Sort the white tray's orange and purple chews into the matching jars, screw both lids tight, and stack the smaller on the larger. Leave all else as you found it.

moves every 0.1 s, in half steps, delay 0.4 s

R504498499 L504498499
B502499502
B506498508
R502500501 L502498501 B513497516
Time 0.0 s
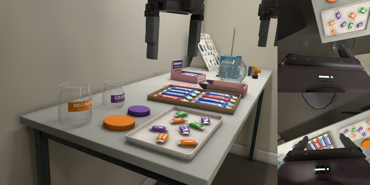C515 R599513438500600500426500433110e684491430 L517517370500600500574500567110e553420312

B520495524
L499500504 B527493531
B532492538
B537491544
B541490549
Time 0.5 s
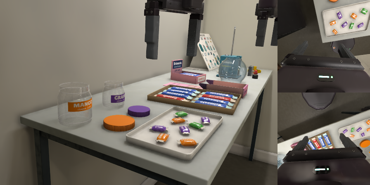C515 R596513438500600500428500431110e681491432 L516517368500600500572500569110e553420312

B546490554
B549489558
B551489561
B553488564
B555488565
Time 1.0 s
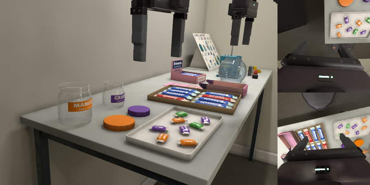C515 R576513444500600500440500420110e663491450 L509517361500600500560500580110e554421312

B554488564
B553489563
B552489562
B550489560
B546489556
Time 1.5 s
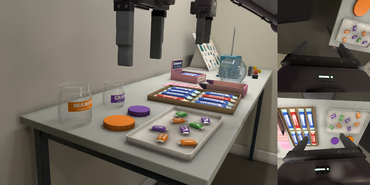C515 R547513444500600500461500408110e630491471 L501517348500600500539500592110e557421311

B542490551
B538491545
B533492539
B527493533
B521495526
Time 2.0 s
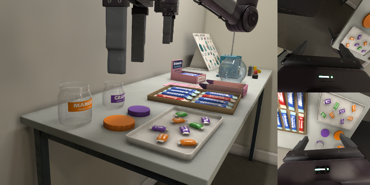C515 R519513438500600500483500401110e594491483 L496518334500600500517500598110e560420310

B515496518
B508498510
R503498503
hold
hold
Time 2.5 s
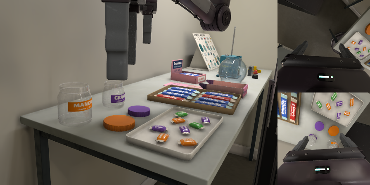C515 R505513431500600500496500400110e571491486 L495518325500600500504500600110e562420310

hold
hold
hold
R501506502e497506497 L501506502e498508501
R504520501e497522497 L504520501e498522501
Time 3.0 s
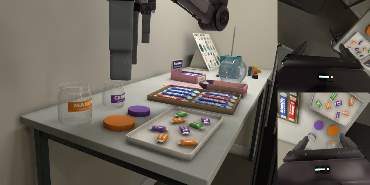C515 R504513431500600500497500400110e568491486 L496517325500600500503500600110e563420310

R506536502e499536498 L504534501e498538501
R503548503e500542500 L502544501e496544501
R501550502e498542499 L504550501e493544502
R501544502e497540497 L501544502e496542501
R501540502e497540497 L501538504e496542501
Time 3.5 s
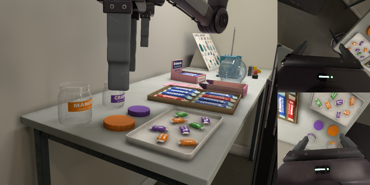C515 R504516431500600500497500400110e568493486 L495521325500600500503500600110e562423310

R501532502e495540495 L501530502e498540499
R504516501e493530494 L503516503e500530500
hold
hold
R501500502
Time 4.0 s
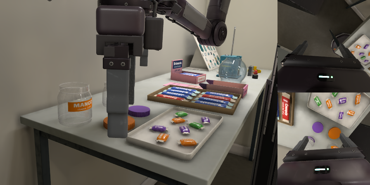C515 R504529431500600500497500400110e569505486 L495534325500600500503500600110e562434310

hold
L501498502500500500460
R489498509500500516500 L509504513500500500460
R473496522502500538500 L521510531500498500460
R464494534503496557500 L534518551
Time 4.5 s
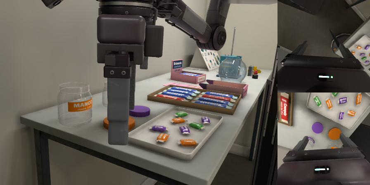C515 R504530431500600500497500400110e568509486 L496535325500600500503500600110e562438310

R458494538504492569500 L540524565499496502460
R469500537506472560500 L544528574499496502460
R484508535517440536500 L547532577500496500460
R496514530529420522500 L549534578500496500461
R503516528533416522500 L552534576500496500500
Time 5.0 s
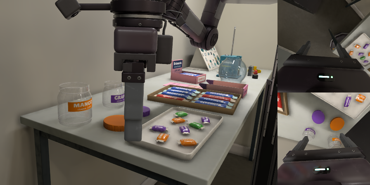C515 R497530435468595502499501400110e565509501 L500538332500600500502500600083e563438310

R507518529537418525500 L549532578500496500500
R507520529538422527500e432398589 L549532580500496500500
R506520531538426527500e439396570 L547532579500496500500
R508520531538432529500e462418548 L544530574502496501500
R510518530539434531500e471436529 L546528568
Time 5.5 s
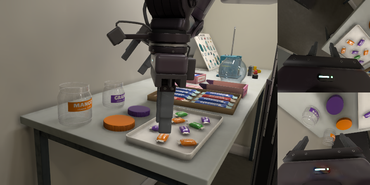C515 R494533444442580489554528421110e558497532 L513547353500600499498501600033e561441311

R512518530544434537500 L546528568500496500500e450528524
R512520532547432540500 L544526568
R509522534549434542500e506484514 L531520554500498500500
R509520534550438545500e538510521 L522514535
R514520533551440549500e548516521 L512506516
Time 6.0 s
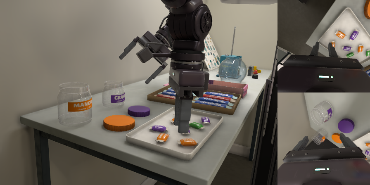C515 R496538452433569474574566485110e543472549 L525556374500600500494500600031e552447314

R512518530554442552500e546512521
R510518530554444554500e536508514
R510518530553448556500e530508510
R510518532554452558500e523508506
R510518532556456561500e524512504
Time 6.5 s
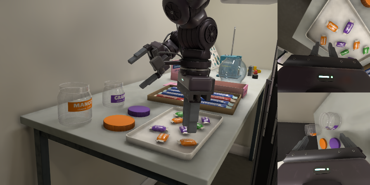C515 R498544461426554460528579554110e547468554 L531560384500600500493500600031e543453320

R510518530554460560500 L502498501
R511516528549466557500
R509512521539474546500
R507508512526484532500e513510499
R505502505512492516500e516506502
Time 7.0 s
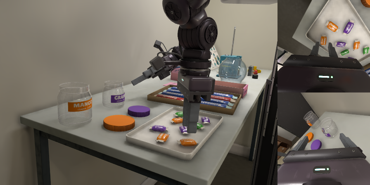C515 R500549469423536448461537584110e555471557 L531561384500600500493500600031e543453320

R503500503
hold
hold
hold
hold
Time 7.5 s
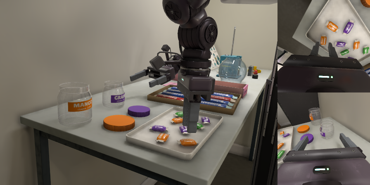C515 R502551473423526442440500580110e558473556 L531560384500600500493500600031e543453320

R504498499
L504498499
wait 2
L502500501
hold
L500514500
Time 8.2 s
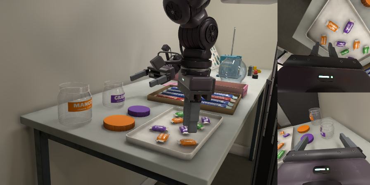C515 R502551473423526442440500580110e558473557 L531560384500600500493500600031e543453320

L500536500500498500500
L502544501
L500540500
L501526498
hold
hold
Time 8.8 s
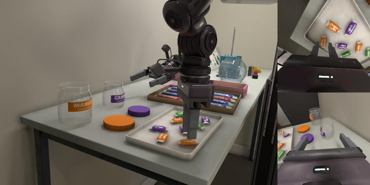C515 R502551473423526442440500580110e558473557 L531566384500600500492500600031e542455321

L502498501
hold
L502500501499500502490
hold
L502498501
hold
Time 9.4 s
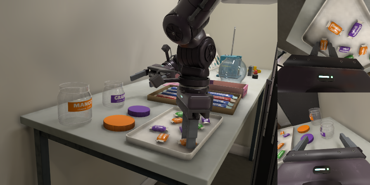C515 R502551473423526442440500580110e558473557 L531570384500600500492500600031e542458322

hold
hold
L502492501
L502472501
L496450501500502500500
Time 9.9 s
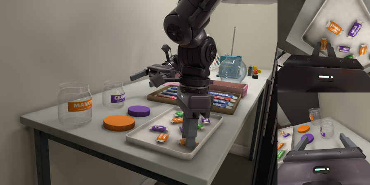C515 R502551473423526442440500580110e558473557 L531570384500600499492500600023e542458322

L478432511500508500500
L457426519500516500500e471472509
L438434531500522500500
L426444536500526500500
L423448537501528498500
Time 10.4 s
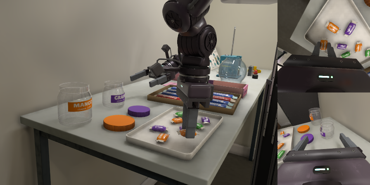C515 R502551473423526442440500580110e558473557 L530562384500600500493500600023e543455320

L422452537500530500500
L419458538500530500500
L417468539500528500500e444482551
L412478540500528500500e439470562
L410488542499528502500e442470567
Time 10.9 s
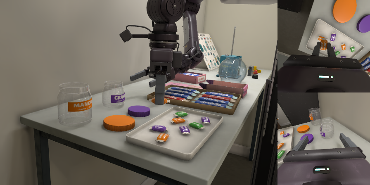C515 R502551473423526442440500580110e558473557 L511546393500600500516500599023e532450326

L410494542499528502500e450484567
L412498540500528500500e456492571
L410498542500528500500
L410498540499528502500
R502498499 L415500539499528502500
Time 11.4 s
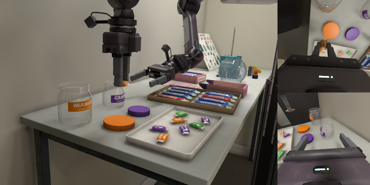C515 R502551473423526442440500580110e558473557 L487540404500600500543500590023e517443340

L422498537501526502500
L439498527501520502500
L460498516500512500500
L484498506
hold
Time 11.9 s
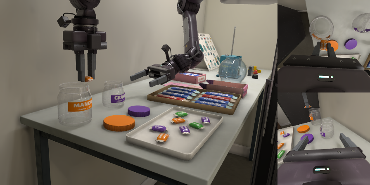C515 R502551473423526442440500580110e558473557 L462540415500600500565500576023e507442361

L504498495501500502500
hold
hold
hold
L502524499498500499500
